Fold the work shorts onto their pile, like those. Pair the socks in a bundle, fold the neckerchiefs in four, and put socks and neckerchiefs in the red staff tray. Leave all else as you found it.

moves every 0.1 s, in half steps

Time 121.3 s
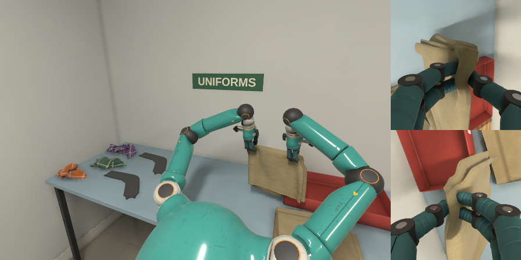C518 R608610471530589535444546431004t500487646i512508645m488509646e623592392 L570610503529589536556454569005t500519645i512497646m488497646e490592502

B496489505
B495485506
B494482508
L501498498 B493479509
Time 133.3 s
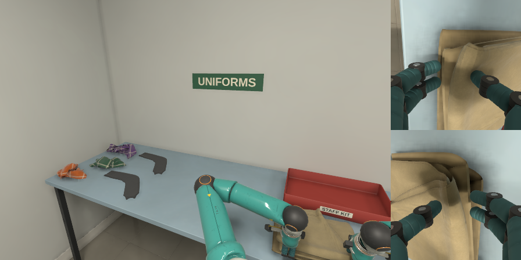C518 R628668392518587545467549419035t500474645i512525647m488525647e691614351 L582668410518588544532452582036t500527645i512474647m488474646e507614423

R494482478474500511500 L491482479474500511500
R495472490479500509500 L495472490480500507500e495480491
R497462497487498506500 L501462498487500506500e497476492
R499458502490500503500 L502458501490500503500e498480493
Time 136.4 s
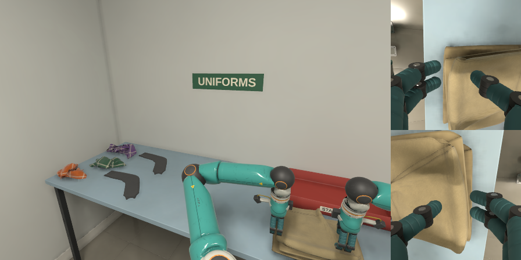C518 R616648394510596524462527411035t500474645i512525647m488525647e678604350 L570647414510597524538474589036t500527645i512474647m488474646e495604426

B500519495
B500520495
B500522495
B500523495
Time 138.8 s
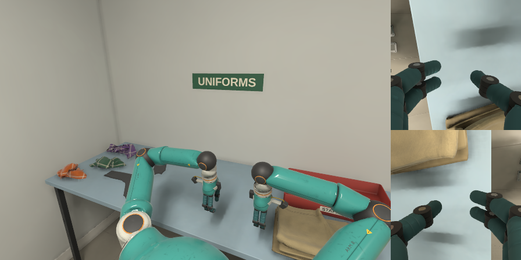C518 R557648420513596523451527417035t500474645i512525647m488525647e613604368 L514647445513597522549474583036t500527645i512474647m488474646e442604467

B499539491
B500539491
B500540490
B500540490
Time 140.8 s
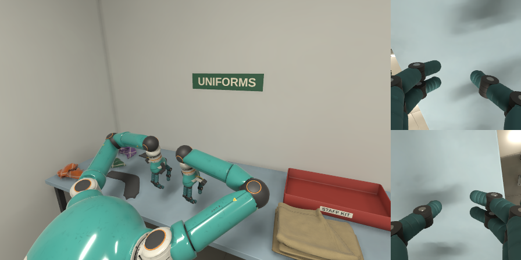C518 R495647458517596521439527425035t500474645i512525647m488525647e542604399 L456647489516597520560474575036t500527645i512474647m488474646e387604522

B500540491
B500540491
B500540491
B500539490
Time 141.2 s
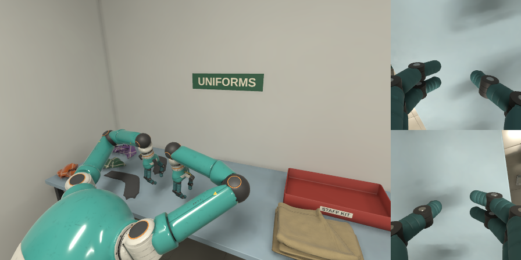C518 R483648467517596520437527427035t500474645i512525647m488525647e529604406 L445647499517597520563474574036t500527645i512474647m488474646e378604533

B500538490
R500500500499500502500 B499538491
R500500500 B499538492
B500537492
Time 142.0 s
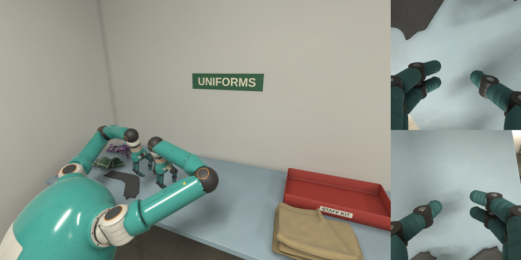C518 R462647483517597519433526430035t500474645i512525647m488525647e505604420 L426647518518597519566474570036t500527645i512474647m488474646e361604556

B500534492
B500533492
B499532492
B499531493
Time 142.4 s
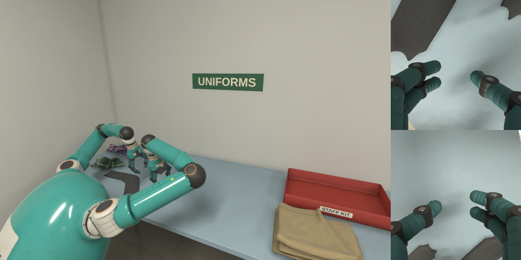C518 R455648490518597519432526432035t500474645i512525647m488525647e494604427 L419647526518597518568474569036t500527645i512474647m488474646e354604566

B500530493
B500530493
L502500501 B500529493
B500528494
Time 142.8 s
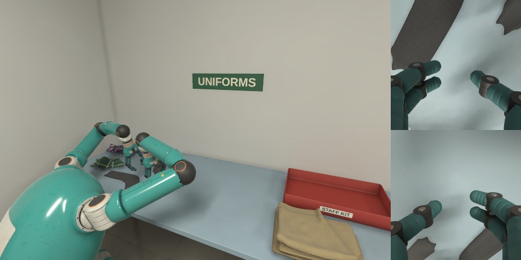C518 R447648498518597518430526433035t500474645i512525647m488525647e485604434 L412648534519597518569474567036t500527645i512474647m488474646e347604575

B500527494
B500526494
B499524494
B499523494
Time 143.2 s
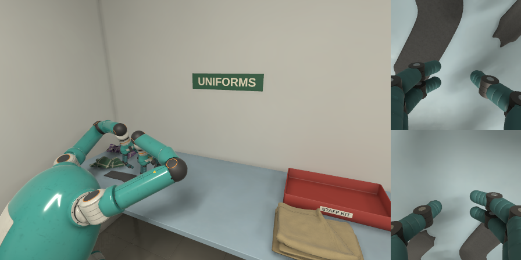C518 R440648504519597518429526434035t500474645i512525647m488525647e477604439 L406647541519597517571474566036t500527645i512474647m488474646e342604583

B500523495
B500522495
B500520495
B500519495
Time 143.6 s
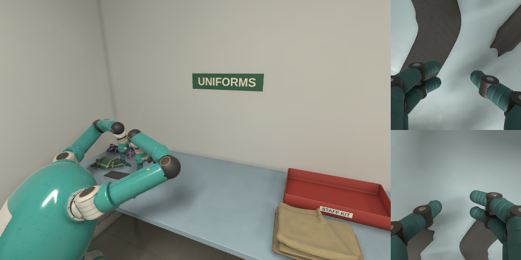C518 R434648510519597517428526436035t500474645i512525647m488525647e470604444 L400647547519597517572474565036t500527645i512474647m488474646e338604590

B500518496
B500517496
B500516496
B500515496
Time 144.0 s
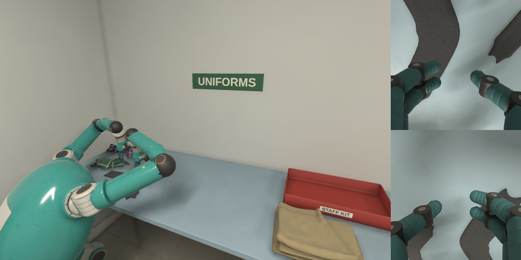C518 R429648515519597517427526437035t500474645i512525647m488525647e465604448 L396647553520597517573474564036t500527645i512474647m488474646e334604596

B499514497
B499512497
B500511498
B500510498
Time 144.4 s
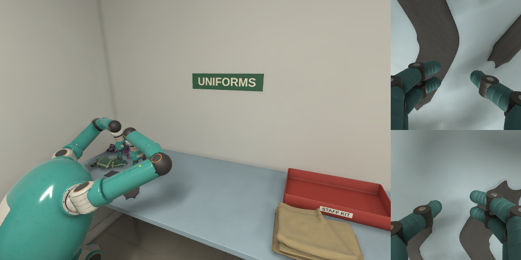C518 R425647518519597517426526437035t500474645i512525647m488525647e461604451 L393647556520597517573474563036t500527645i512474647m488474646e332604600

B500509498
B500507498
B500506498
B500505499
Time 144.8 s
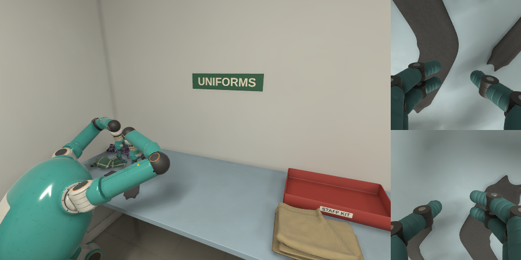C518 R424648520519597517426526438035t500474645i512525647m488525647e459604453 L391647558520597517574474563036t500527645i512474647m488474646e330604603

B500503499
B500502500
hold
hold
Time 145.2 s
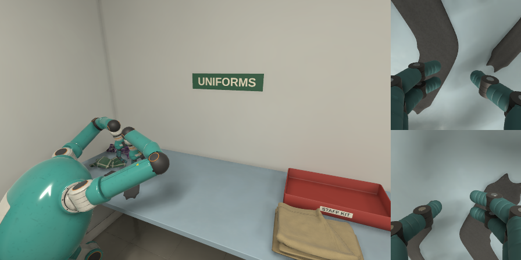C518 R423648521519597517426526438035t500474645i512525647m488525647e458604454 L391647559520597517574474563036t500527645i512474647m488474646e330604604

R503500510499502502500t500502500i500498500m500498500 L497500518499498502500t500498500i500503500m500502500
R505500521499506504500m500497499 L494500538497498503500i500502500
R506502535496510505500t500508498i500494498m500493498 L491500561495496502500t500492498i500506499m500506499
R508502546496512505500t500503499i500498499m500497499 L489500577494494504500t500498500i500502500m500502500
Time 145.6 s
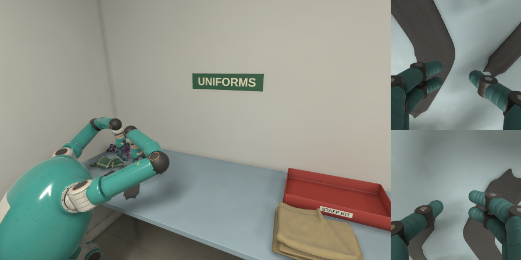C518 R424648525518597515423523441029t500476645i512523646m488523646e458605457 L390647566518597515573477564031t500524645i512476646m488476646e324606606

R509502549497512507500t500508498i500494499m500494499 L488502585495492507500t500492498i500507499m500506499
R509502549497514507500t500497501i500502501m500502501 L488502585496494505500t500502501i500499501m500500501
R511502549497514507500i500502501m500503501 L490502584496494505500
R509502553497514507500 L492502585495492507500
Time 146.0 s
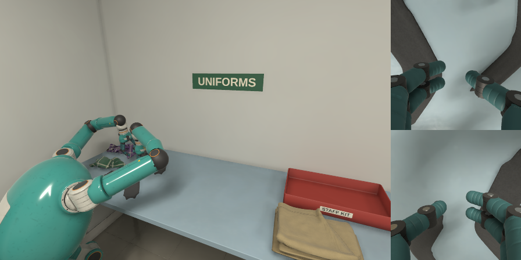C518 R426648536514598510416517448026t500478645i512521646m488521646e456606467 L387648585513598512570482569026t500522645i512478647m488478647e314610608

R509506553495514507500 L495504584493492506500i500499500m500499500
R509506553495514507500 L497506585493492506500e482504502
R511506554497516507500 L498508587495492507500
R510506556497516507500 L500506586495492507500
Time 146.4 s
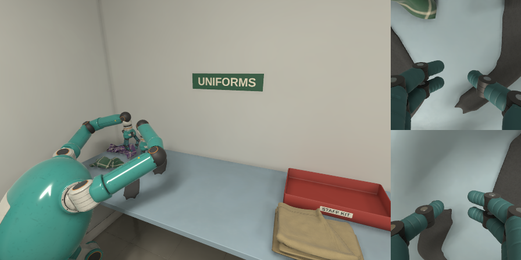C518 R428649547509599506410510457029t500476645i512523646m488523646e452607477 L386649604508599507567490574029t500524645i512478647m488478647e310612609

R510510558496516509500 L503508585493492506500
R509510559496516509500e470502548 L506510584493492506500
R511512560494516509500 L509512585495492507500
R511512560497518507500 L514514585495492507500
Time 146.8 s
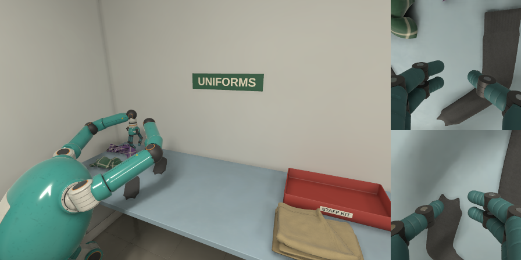C518 R430651558503600502406504467029t500476645i512523646m488523646e445609488 L386651620503600502563497578029t500524645i512478647m488477647e315614609

R509522559498520506500 L516522579496490505500
R510532558499520502500 L518530576499490502500
R508544555500520500500 L518542569501490498500
R508554550501518498500 L516552562503490499500
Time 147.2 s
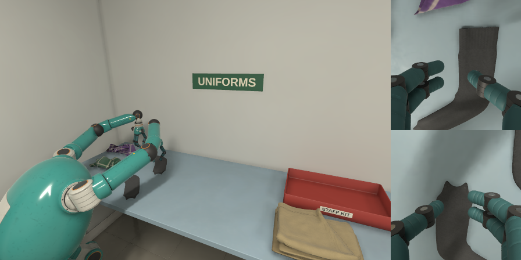C518 R432656571500600499402500481029t500476645i512523646m488523646e436613500 L389656637500600499558501582029t500524645i512478647m488477647e324617609

R505554543501516498500 L516556552502492501500
R505550536502514501500 L514548542502494501500
R504538527502510501500 L512538530503494499500
R502526518501506498500 L509526521
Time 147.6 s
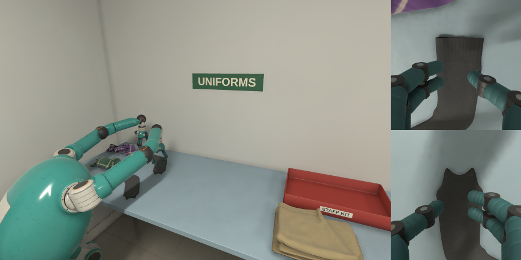C518 R433668580499600500400499493029t500476645i512523646m488523646e429619507 L392667647499600500553501585029t500524645i512478647m488477647e331622608

R501512509 L505512510501498498500
R501504503500502500500
L500500500
hold
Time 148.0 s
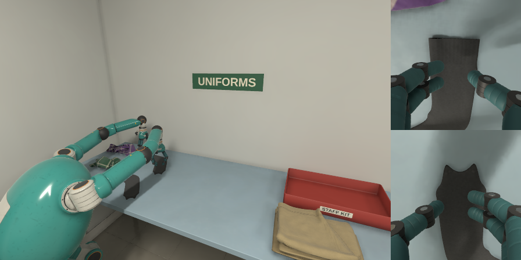C518 R433670582500600500400500495029t500476645i512523646m488523646e428620508 L393670649500600500552500586029t500524645i512478647m488477647e332623608

hold
R500506500 L499506502
R499516502 L499516502
R499526504 L501526503
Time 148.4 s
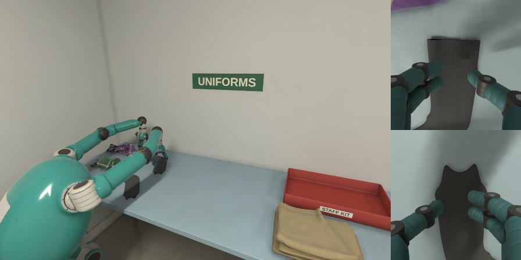C518 R433672582500600500400500495029t500476645i512523646m488523646e428621508 L393672650500600500551500586029t500524645i512478647m488477647e332623608

R499532504 L500530504
R500532504 L499530504
R500528504 L499528502
R499520502 L499520502
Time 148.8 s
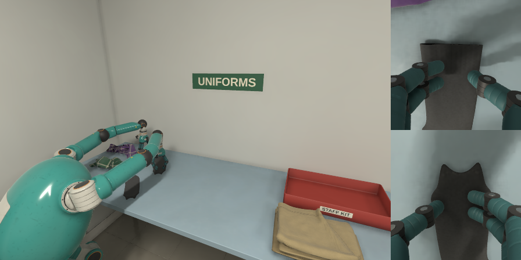C518 R433679583500600500400500495029t500476645i512523646m488523646e428625509 L393678650500600500551500586029t500524645i512478647m488477647e331626608

R499514502 L499514502499500502500
R500506500502500501500
R500502500 L502504501500500500500
hold
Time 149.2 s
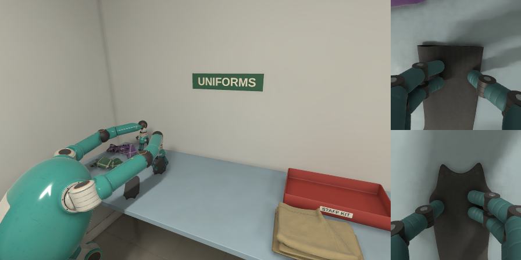C518 R433680583500600500400500495029t500476645i512523646m488523646e429626508 L393680651500600500551500586029t500524645i512478647m488477647e332627608

L500500500
hold
R500502500 L500502500
R500506500 L500504500
R500508500 L500506500
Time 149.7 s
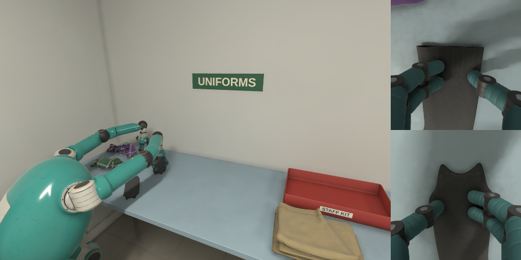C518 R433681583499600500400499495029t500476645i512523646m488523646e429626508 L393681651500600500552500586029t500524645i512478647m488477647e332627608

R500506500 L500508500
R500506500 L500508500
R500508500 L500508500i500499500
R500508500 Lm500499500
hold
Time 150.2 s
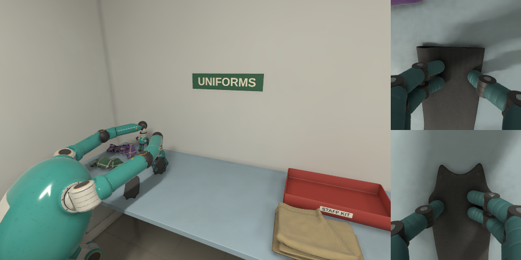C518 R433681583500600501400500495029t500476645i512522646m488522646e429627508 L393681651500600500551500586028t500524645i512478646m488478646e332628608

R502508501i500501501m500501501
Rt500500501 Lt500501500
hold
Ri500502501 Li500498501m500498501
Rt500499500
Rt500504500i500497501m500497501 Lt500496500i500502501m500502501
Rt500505500i500496500m500495500 Li500504500m500504500
Rt500505500i500495500 Lt500495500m500504500
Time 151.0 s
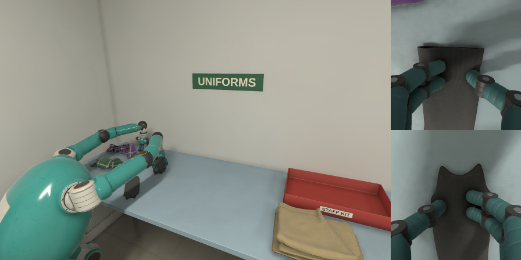C518 R433681583499600501400499495025t500479646i512521647m488521647e429627508 L393681650500600500551500586025t500522645i512479646m488479646e332628608

R502508501t500505500i500495500m500495500 Lt500495500i500505500m500505500
Rt500505500i500495500m500495500 Lt500496500m500504500
Rt500505500i500496500 Lt500496500i500504500m500504500
Rt500505500i500495500m500495500 L499508502t500496500i500504500m500504500
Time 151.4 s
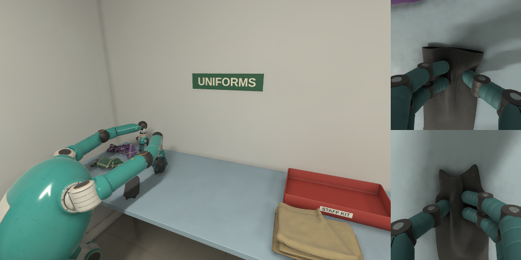C518 R433681583499600501400499495012t500485645i512515646m488515646e429627508 L393681650500600500552500586015t500516645i512484646m488484646e332628608

Rt500505500i500496500m500496500 Lt500496500i500504500m500504500
Rt500505500i500496500m500496500 Lt500496501m500504501
Rt500505500i500496500m500496500 Lt500496501i500503501
Rt500505500i500496500m500496500 L500510500t500496500i500503501m500504501
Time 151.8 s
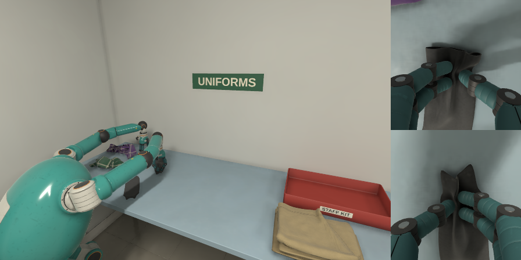C518 R433681583500600501400500495002t500491645i512510646m488510646e429627508 L393681651500600500551500586006t500512646i512488646m488488647e332628608

Rt500505500m500496500 L500510500t500494499i500504500m500505500
R502508501t500505500i500496500m500496500 Lt500494500i500505500m500505500
Rt500503500m500496501 L499508502i500504500m500505500
Rt500500499i500496500m500495500 Lt500495500i500504500m500505500
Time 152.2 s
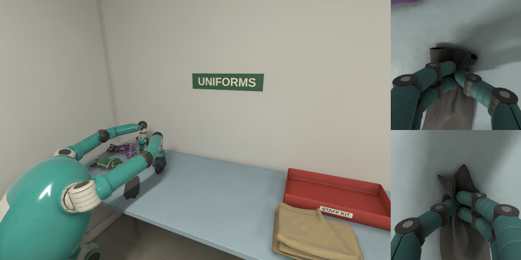C518 R433681583500600501400500495000t500493646i512509647m488509647e429627508 L393681650500600500551500586000t500507646i512492647m488492647e332628608

Rt500500499i500495500m500499500 Lt500494500i500505500m500505500
Ri500494500 Lt500499499i500505500m500506500
R502508501 Li500506500m500502499
Ri500494499 Li500507499
Rt500506497i500496498m500495498 Lt500491497i500504498m500505498
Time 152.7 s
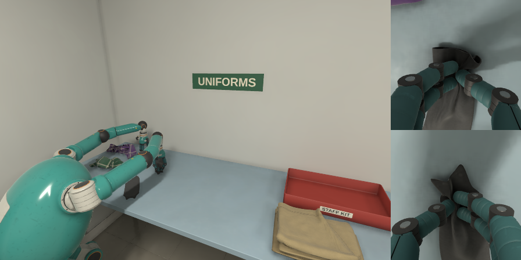C518 R433681583499600501400500495000t500490646i512504647m488508647e429627508 L393681650500600500552500586000t500509646i512495648m488494647e332628608

Rt500510496i500494497m500492497 Lt500487495i500506496m500508496
Rt500514494i500492496m500490496 L501508503t500484493i500508495m500511495
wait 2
Lm500510496
hold
L500510500
hold
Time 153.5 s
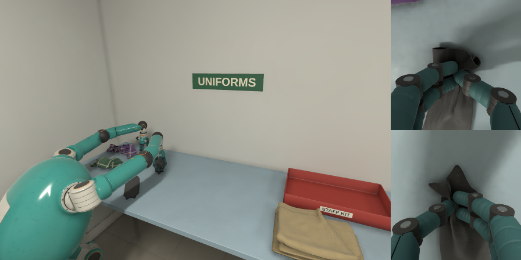C518 R433681583500600501400500495000t500491646i512505647m488507647e429627508 L393681651500600500551500586000t500506646i512494647m488494647e332628608

L499508502
R502510501
hold
R500508500
L500510500
hold
hold
L499508502
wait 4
R502494501501500498500 L498496499500500500500
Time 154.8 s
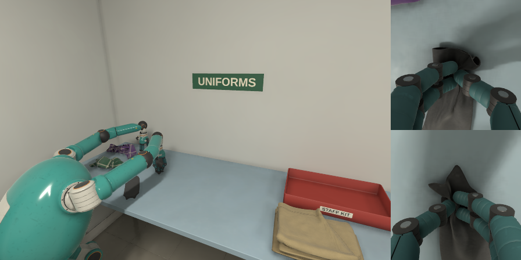C518 R433681583500600501400500495000t500491646i512505647m488507647e429627508 L393681651500600500552500586000t500506646i512494647m488494647e332628608

R501478498501500496500 L498478499503500497500
R499454497505500493500 L498456499507500494500
R497438497507500492500 L495440496507500494500
R498432495507500492500 L494434493507500492500
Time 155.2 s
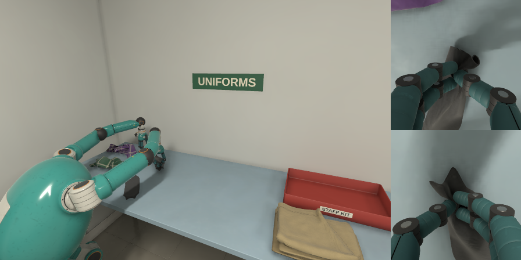C518 R433671583505600505400505495000t500492646i512505647m488507646e431622506 L393671650504600504551494586000t500506646i512494647m488495647e328624609

R498434493507500492500 L495434491507500492500
R497438486505496493500 L492438486505498493500
R495442479501494496500 L490442477503496497500
R493450469497494501500e514466475 L484452464500492500500
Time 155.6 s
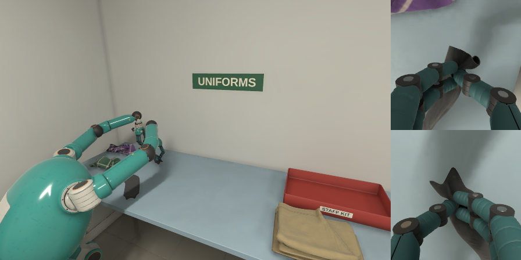C518 R432659580509599508401509493000t500492646i512505647m488507646e434615502 L391659647508599508550489586000t500506646i512494647m488495647e322618609

R492458460497492503500e522472472 L480460453497492503500
R490468453496492505500e528480466 L478468446494492504500
R491474451496494505500e530490469 L480472443494494504500
R490480449495494502500e528492466 L478482442496494505500
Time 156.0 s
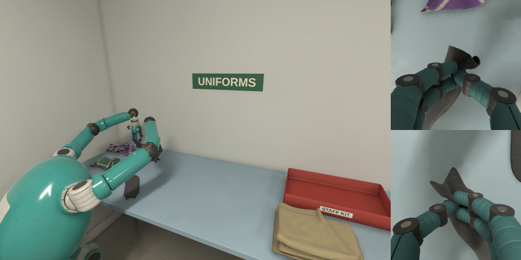C518 R430651569506600505401506487000t500492646i512505647m488507646e440610495 L386651634505600506545492589000t500506646i512494647m488495647e316615609

R490484449495494502500 L478484440496494505500
R490486449497496503500 L478486440
R490488449497496503500 L478486440497496503500
R491490447497496503500 L477490439495496502500
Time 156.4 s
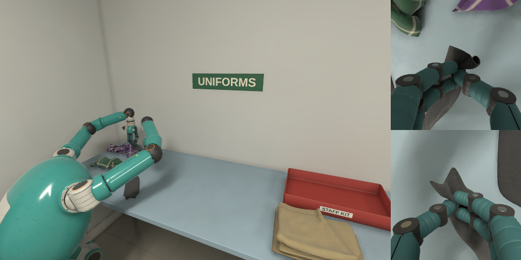C518 R427648557504600503402504483000t500492646i512505647m488507646e446609487 L382648621503600504541495591000t500506646i512494647m488495647e310614609

R488490448497496503500e521482459 L477492439495496502500
R491492447497496503500e518472455 L477494439497496503500
R491492447497496503500e519484458 L477494437497496503500
R489494446497496503500e520496461 L477494437497496503500
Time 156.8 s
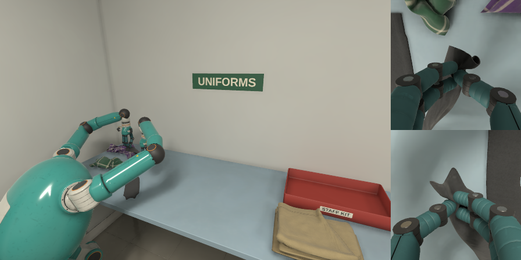C518 R426646547502600502402502481000t500492646i512505647m488507646e450605478 L377646609502600502539497592000t500506646i512494647m488495647e306612609

R490498449497496503500e517496462 L478496440497496503500
R490498453497496503500 L479498444497496503500
R492498460 L482500452
R495498470497498501500 L486500464497498501500
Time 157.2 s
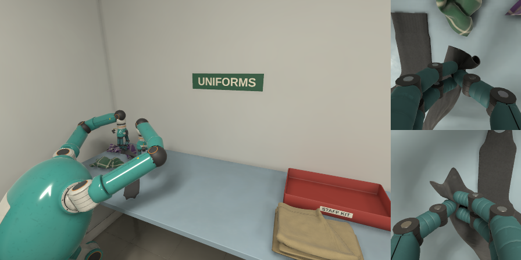C518 R423646537501600500402501478000t500492646i512505647m488507646e454604470 L373646597500600501537499593000t500506646i512494647m488495647e303611608

R495500479 L492500476
R498500488 L496500488
hold
R500500500
hold
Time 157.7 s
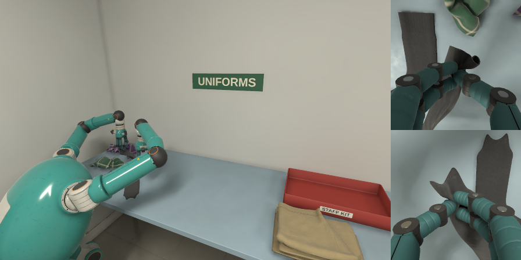C518 R423646534500600499403500478000t500492646i512505647m488507646e454605469 L372646594500600500536500593000t500506646i512494647m488495647e303611608

hold
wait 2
R500510500 L498510499
R498522499 L499520497e492498499
R495534496502500501500 L497530497
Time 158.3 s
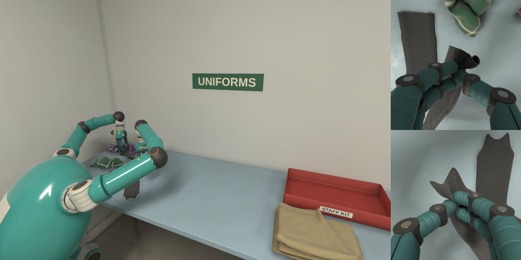C518 R423648534500600499403500478000t500492646i512505647m488507646e455606469 L371648593500600500536500593000t500506646i512494647m488495647e302611608

R491540494 L494538493
R488542491 L488544491
R485542490 L485542490
R482540486 L482538485
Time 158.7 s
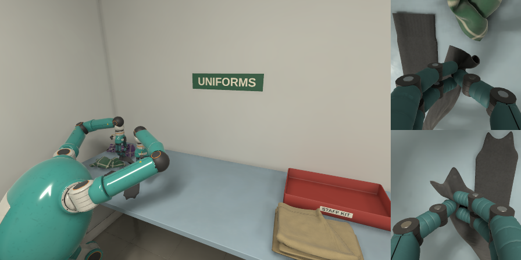C518 R420657532500600500403500477000t500492646i512505647m488507646e457610467 L369657592500600500536500593000t500506646i512494647m488495647e298613608

R479536483 L479534481
R476532480 L474532479
R475530477e503502493 L472530478
R473530476e502502494 L473530476
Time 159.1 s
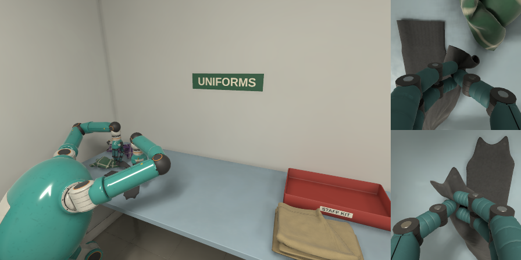C518 R415664528500600500403500477000t500492646i512505647m488507646e458612466 L364664587500600500536500593000t500506646i512494647m488495647e293614608

R472528478i500491496 L473530476
R476532480 L474530479
R476532480 L476532480
R476534480 L476532480
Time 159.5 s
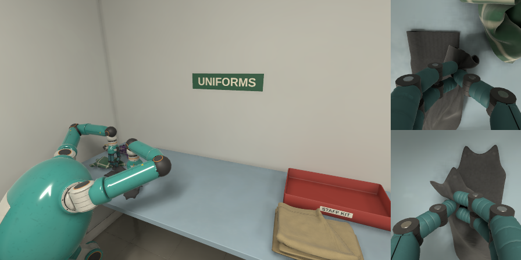C518 R409671523500600500403500477000t500492646i512505647m488507646e458615466 L358671582500600500536500593000t500506646i512494647m488495647e288615607

R476532480 L476532480
R478530480 L478530480
R482526485 L481526484
R487520490 L485520488498498499500
